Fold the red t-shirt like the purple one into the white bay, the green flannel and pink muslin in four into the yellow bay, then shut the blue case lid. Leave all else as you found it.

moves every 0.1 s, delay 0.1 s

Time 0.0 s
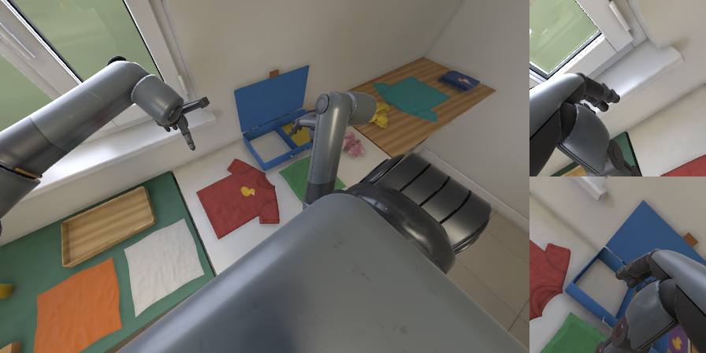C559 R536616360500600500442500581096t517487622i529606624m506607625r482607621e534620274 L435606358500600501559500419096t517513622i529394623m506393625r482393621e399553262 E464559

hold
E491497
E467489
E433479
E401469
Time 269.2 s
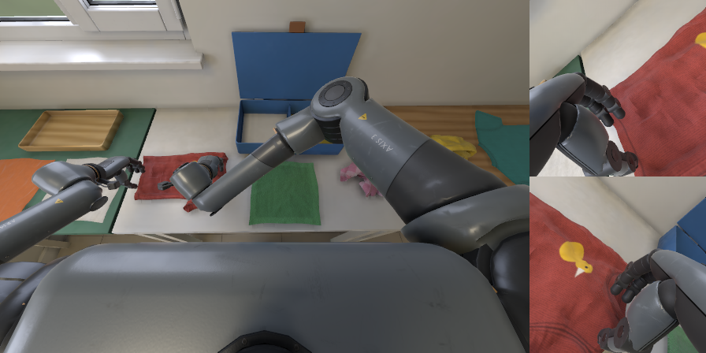C563 R452642323500600500498500600045t517516623i526578625m506578624r485577621e535557316 L385642324500600500502500400045t517484624i526423625m506422624r485422621e376555219 E500563

R500512495 L501513496
R500507498 L500507498
hold
hold
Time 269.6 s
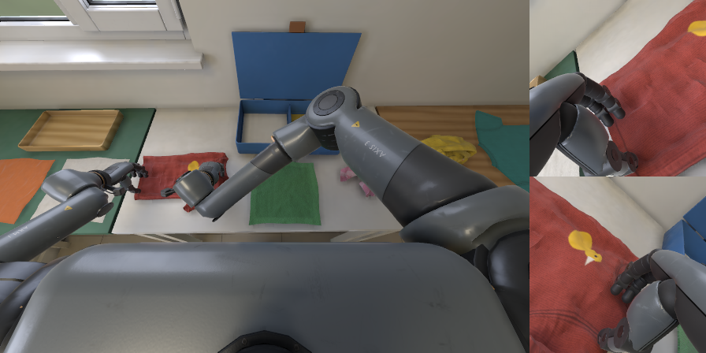C563 R452647322500600500498500600045t517516623i526578625m506578624r485577621e534561314 L386647322500600500502500400045t517484624i526423625m506422624r485422621e377559217 E500563

hold
R501504500e499498500 L500504500
R501508500 L500509500
R500510500 L500510500
R500510500 L500509500
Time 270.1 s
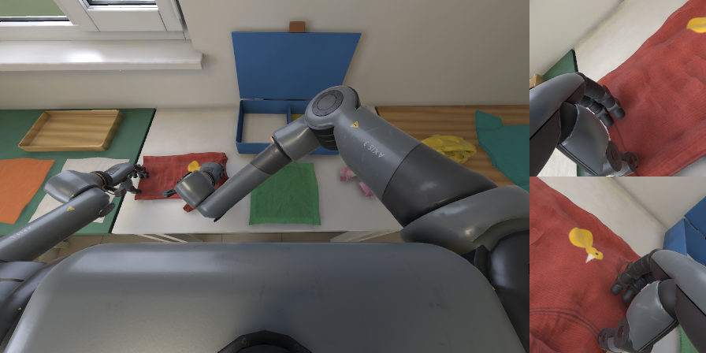C563 R452648322500600500498500600045t517516623i526578625m506578624r485577621e533561314 L386648322500600500502500400045t517484624i526423625m506422624r485422621e377561217 E500563

hold
L500502500
R500502500 Li500499500
hold
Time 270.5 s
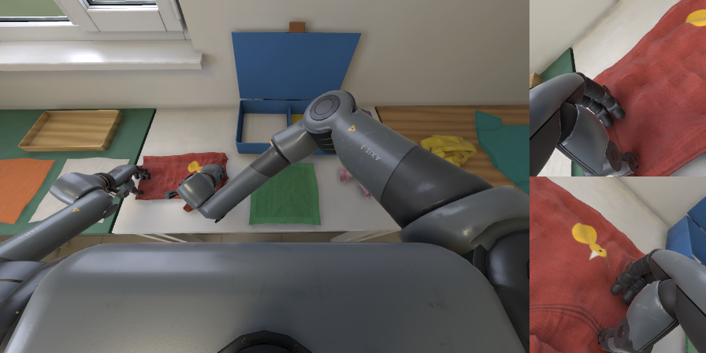C563 R452651322500600500498500600045t517516623i526578625m506578624r485577621e533562314 L385651322500600500502500400045t517484624i526423625m506422624r485422621e377563218 E500563

Ri500499500 L500501499
Lt500499500
hold
Rt500503500i500497500m500497500r500497500 Lt500497500i500503500m500503500r500503500
R500501501t500505500i500495500m500495500r500495500 L500501501t500495500i500505500m500505500r500505500
R500501502 L500501502
R500502503t500504500i500495500m500495500r500495500 L499501503t500495500i500505500m500505500r500505500
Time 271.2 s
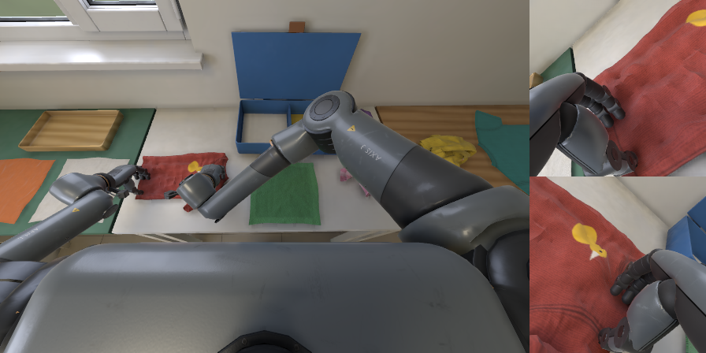C563 R452651322500600500498500600042t516518623i526576625m506576624r485575621e533563314 L385651322500600500502500400041t517482624i526424625m506424624r485425621e378563218 E500563

R500501503t500504500i500495500m500495500r500495500 Lt500496500i500505500m500505500r500505500
R501501503i500495500m500495500r500495500 L500501502t500496500i500505500m500505500r500505500
R501502503t500504500i500495500m500495500r500495500 L500501503t500496500i500505500m500505500r500505500
R500502503t500504500i500495500m500495500r500495500 L499501503t500495500i500505500m500505500r500505500
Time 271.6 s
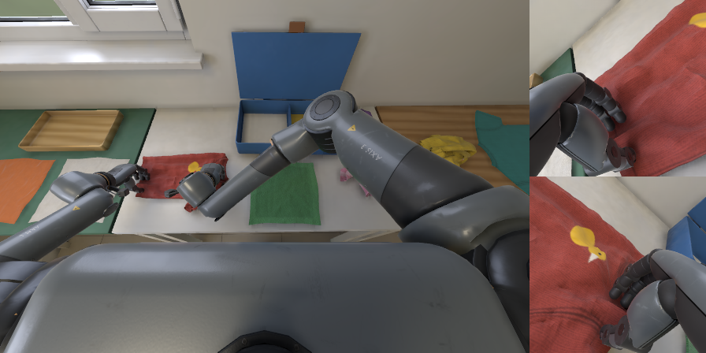C563 R452651323500600500498500600032t516521624i526570625m506570624r485569621e533562314 L385651323500600500502500400031t517478624i526430625m506430624r485431621e377563219 E500563

R500501503t500505500i500495500m500495500r500495500 L499501502t500495500i500505500m500505500r500505500
R500502503t501505500i499495500m500495500r500495500 L500501502t500495500i500505500m500505500r500505500
R500502503t501505500i499494500m500495500r500495500 L500501503t500495500i499505500m500505500r500505500
R501502502500500500500t500505500i499495500m500495500r500495500 Lt500495500i499505500m500505500r500505500
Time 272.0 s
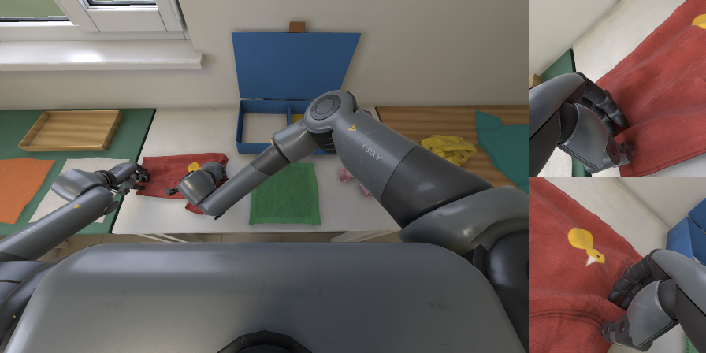C563 R452651324500600500498500600023t516525624i525565625m506564624r486563621e533562314 L385651324500600500502500400020t517473624i525436625m506436624r486437621e377563220 E500563

R501502503t500505500i499494500m500495500r500495500 L499502502t500495500i499506500m500505500r500505500
R500502503t500506500i499494500m500495500r500495500 L499501503t500494500i499506500m500505500r500505500
R500502503t500506500i499494500m500495500r500495500 L500501503t500494500i499506500m500505500r500505500
R500502502t500506500i499494500m500495500r500495500 L500502503t500494500i499506500m500505500r500505500
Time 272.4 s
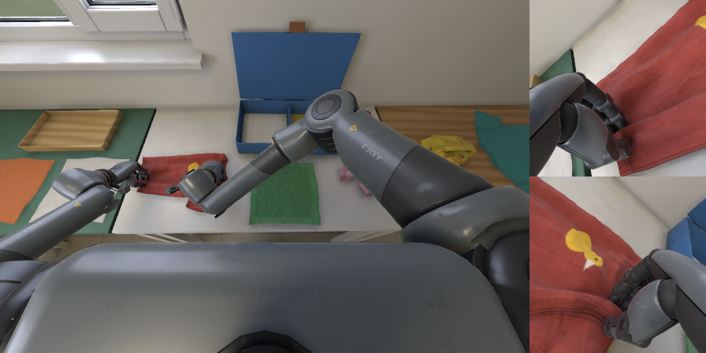C563 R452651325500600500498500600011t516530624i524558625m506558625r487557621e533562314 L385651326500600500502500400009t517467624i524442625m506442625r486443621e377564221 E500563

R500502503t500506500i499493500m500495500r500495500 L500502503t500494500i499506500m500505500r500505500
R500502503t500506500i499493499m500495500r500495500 L500502502t500493499i499507499m500505500r500505500
R500502503t500507499i499494498m500494499r500495500 L499502502t500497499m500506500r500505500
Rt501505499i500496499m500499500 L499502502t500494498i500504499m500502499
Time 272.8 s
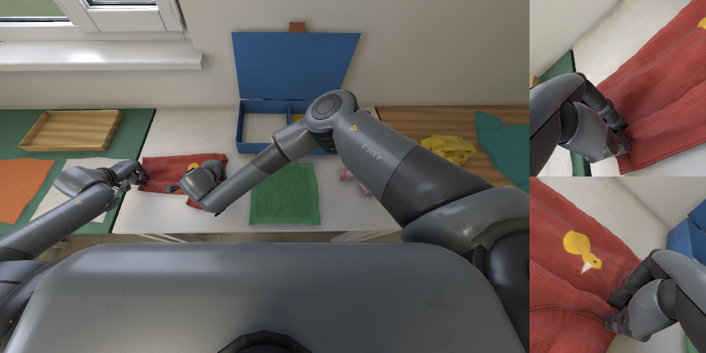C563 R452650326500600500498500600002t516534625i524552625m506553625r487551621e533562314 L385650327500600500502500400001t516465625i524447626m506447625r487449621e377564222 E500563

Rt502517494i499490496m500496497 Lt502482494i499509496m500504497
Rt504528489i499484493m500493496 Lt504470489i499515494m500507496r500501500
Rt505535483i498479490m500490494 Lt505463484i498520491m500509495
Rt505534484m500490495 Lt505464484
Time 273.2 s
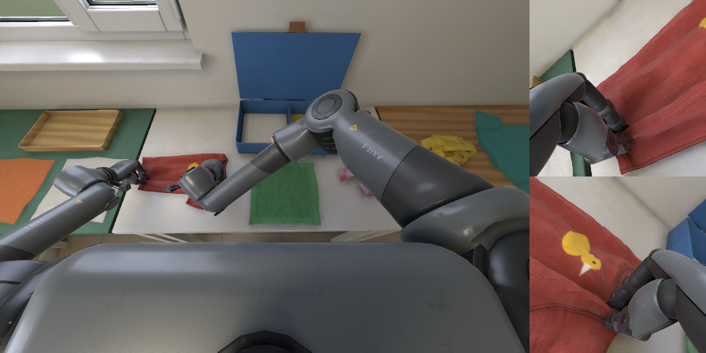C563 R452651327500600500498500600000t516535624i524551625m506552625r487548621e533562314 L385651327500600500502500400000t516464624i524448625m506448625r487452621e377564222 E500563

hold
Lm500510495
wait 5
R500501501 L500501501
R500497501501500500500 L500497501502500500500
R500492502503500500500 L500492502503500500500
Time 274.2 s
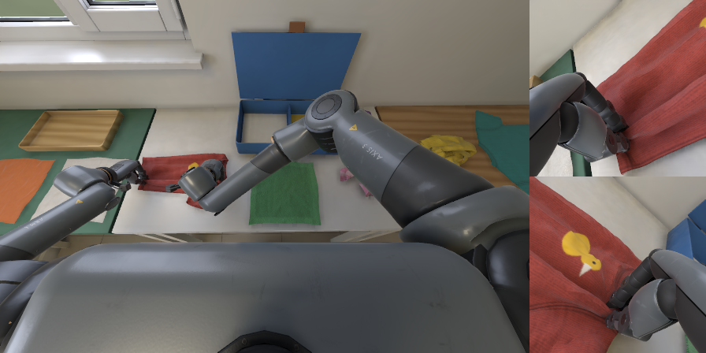C563 R452650327500600500498500600000t515536624i524551625m506552625r487548621e533562314 L385650327500600500502500400000t515463624i524449625m506448625r487452621e377564222 E500563

R500485503505500500500e499490502 L500485503505500500500
R500481504507500500500e498488502 L501481504507500501500
R500480505509500500500e498489502 L501480505509500500500
R500481506511500500500e496490501 L500482507511501500500
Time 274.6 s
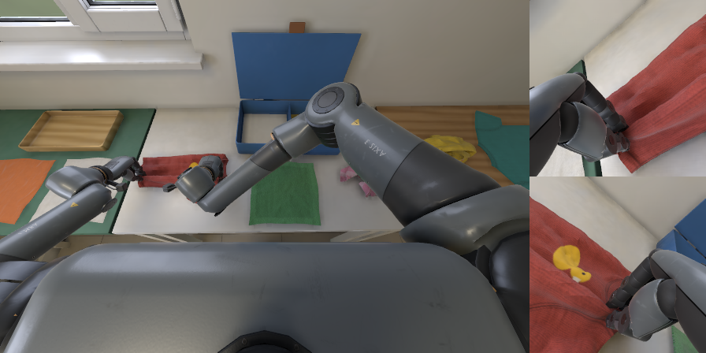C563 R452644328500600509498491600000t515537624i524551625m506552625r487548621e533559314 L385644329500600509502509400000t515463624i524449625m506448625r487452621e378565218 E500563

R500482508512500500500 L499483508512501501500
R500482510513500500500 L500484509513500500500
R500484511513500500500 L500486510514500500500
R500485511513500501500 L500486511514500500500
